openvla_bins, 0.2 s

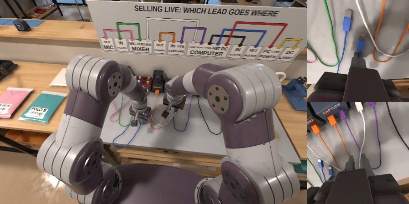R 104 32 708, 9 39 91, 94 27 -21, 25. L -61 103 729, 0 62 79, 92 30 -24, 3. Base. Camera 652, 0 -62 -79

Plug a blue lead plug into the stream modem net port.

128 128 128 128 128 128 68 128 128 129 128 128 128 64 128 128 128
